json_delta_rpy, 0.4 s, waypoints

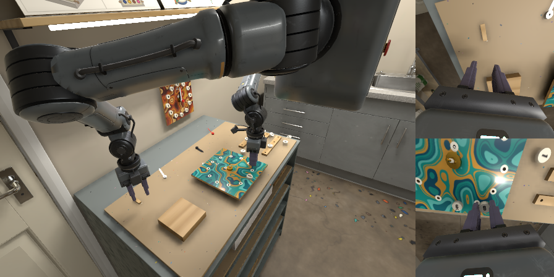R 214 -68 82, 0 0 -100, 30 -95 0, 23. L 451 338 103, 0 0 -100, -36 -93 0, 36. Base. Camera -86 584 633, 55 -66 -52, -79 -61 -7

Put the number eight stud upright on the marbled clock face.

{"right": {"position": {"x": 22.1, "y": 106.0, "z": 3.3}, "rotation": {"roll": -0.2, "pitch": -0.1, "yaw": -5.7}, "grip": 0.00}, "left": {"position": {"x": 0.1, "y": -0.1, "z": 0.0}, "rotation": {"roll": -0.1, "pitch": 0.0, "yaw": 0.0}}, "base": {"forward": 0.0, "left": 0.1, "turn_left": 0.0}}
